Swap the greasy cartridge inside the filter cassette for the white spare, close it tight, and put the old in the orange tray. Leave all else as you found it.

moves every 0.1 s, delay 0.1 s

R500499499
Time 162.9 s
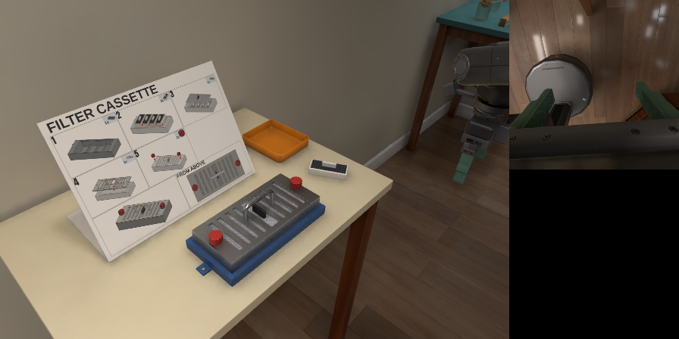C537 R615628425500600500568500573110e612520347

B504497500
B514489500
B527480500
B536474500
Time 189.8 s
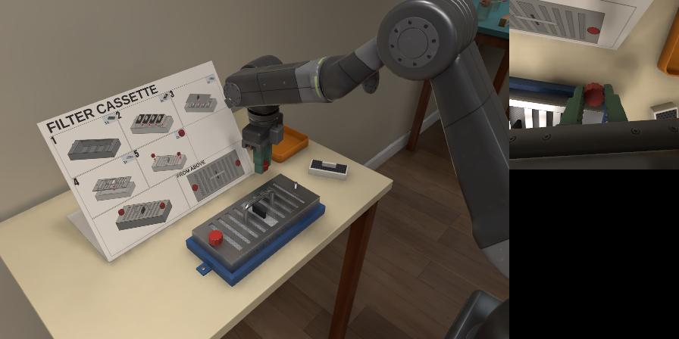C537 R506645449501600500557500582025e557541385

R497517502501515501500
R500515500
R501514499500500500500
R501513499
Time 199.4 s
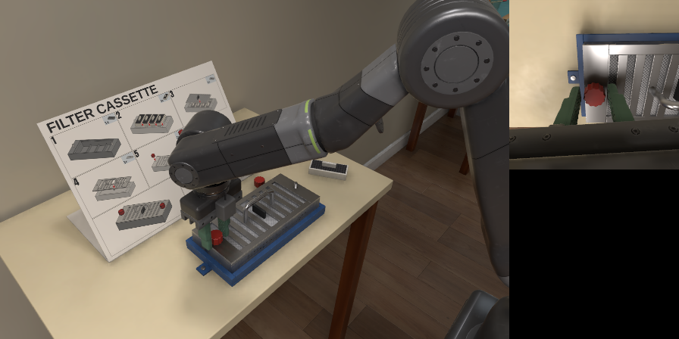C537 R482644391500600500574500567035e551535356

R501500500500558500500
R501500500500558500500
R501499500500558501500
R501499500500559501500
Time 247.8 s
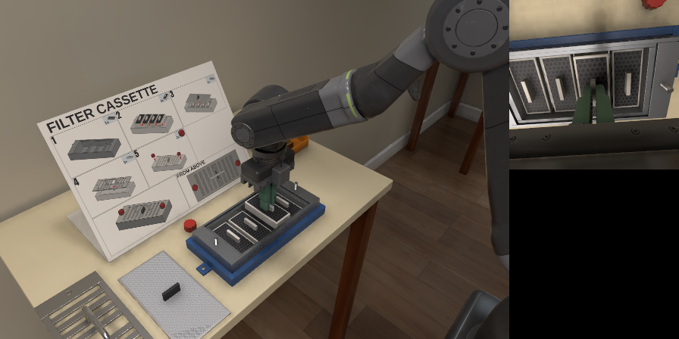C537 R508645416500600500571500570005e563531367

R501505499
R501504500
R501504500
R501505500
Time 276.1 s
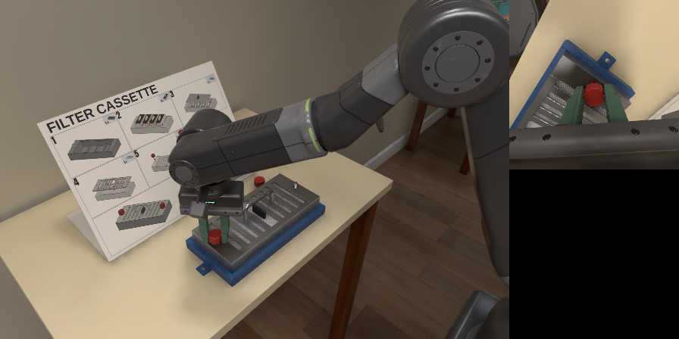C537 R482644391500600500401500517026e551535356

R501500500500559500500
R501500500500559500500
R501500500500560500500
R501500500500560500500
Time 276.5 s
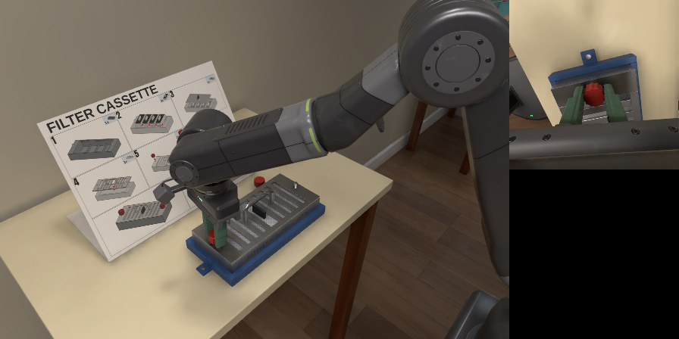C537 R482644391500600500452500588026e551535356

R501500500500559500500
R501500500500559500500
R501500500500559500500
R501501500500558500500
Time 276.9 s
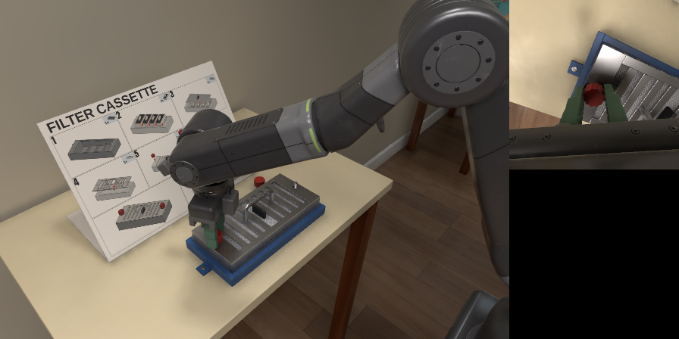C537 R482644391500600500539500592026e551535356

R501501500500558500500
R501501500500559500500
R501501500500559500500
R501501500500558500500
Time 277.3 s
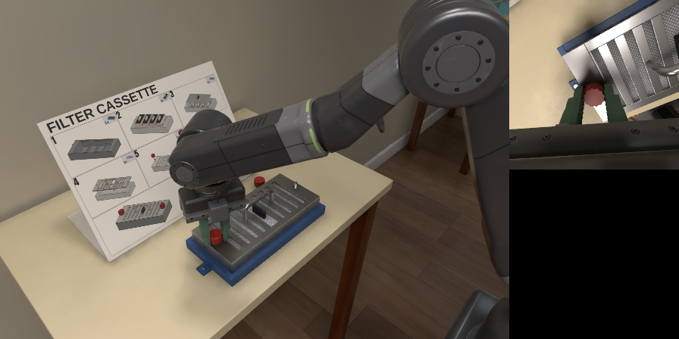C537 R482644391500600500596500527026e551535356

R501501500500558500500
R501501500500558500500
R501501500500557500510
R501501500500548500509
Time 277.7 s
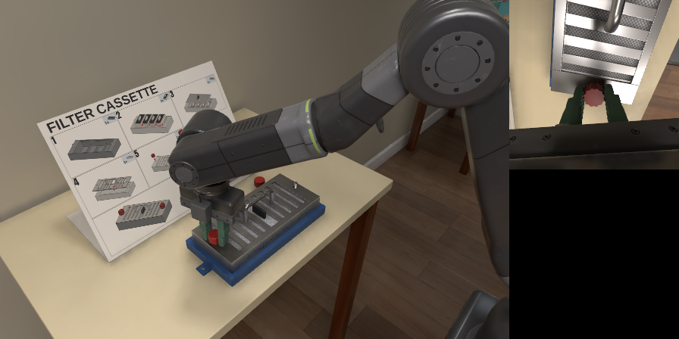C537 R482644391500600500587500451026e551535356

R501500500500531500500
R501500500500495500500
R502499500500461500500
R502498500500446501500
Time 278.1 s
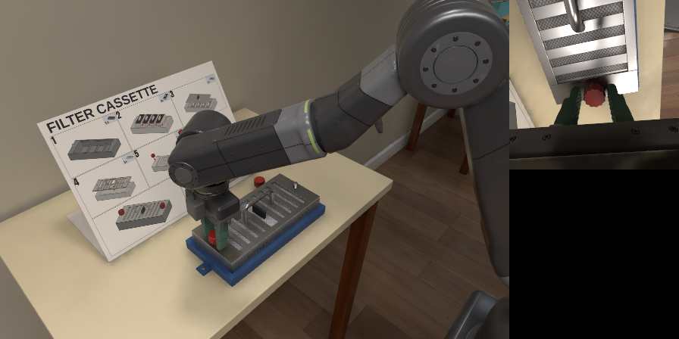C537 R482644391500600500569500428035e551535356

R501498500500442501500
R501499500500442500500
R501499500500442500500
R501499500500441500500
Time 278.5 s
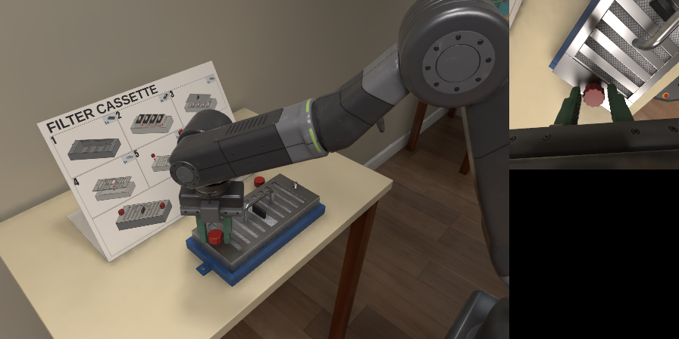C537 R482644391500600500600500496035e551535356

R502499500500441500500
R501500500500442500500
R501499500500442500500
R501499500500442500500
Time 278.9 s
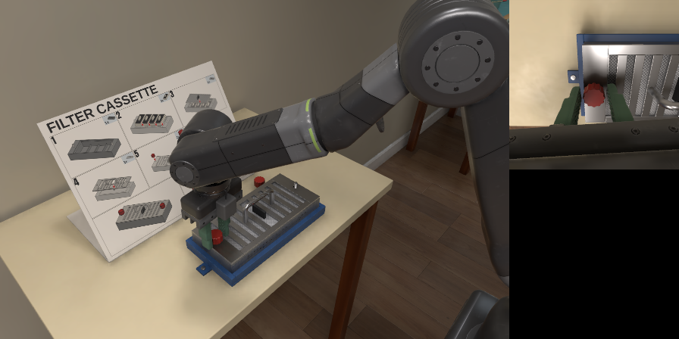C537 R482644391500600500556500583035e551535356

R501499500500442500500
R502499500500442500500
R502499500500441500500
R501499500500441500500
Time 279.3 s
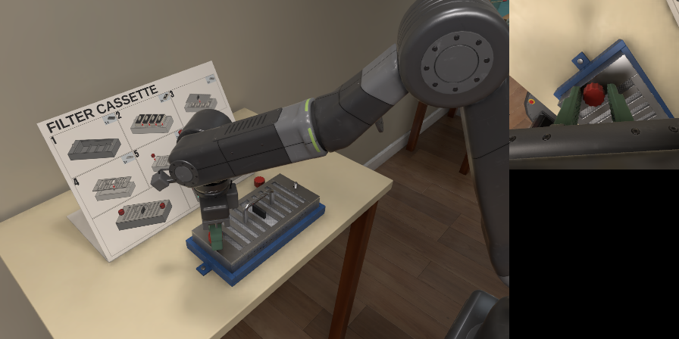C537 R482644391500600499471501596035e551535356

R501500500500442500500
R501500500500442501500
R501499500500442501500
R501498500500442500500
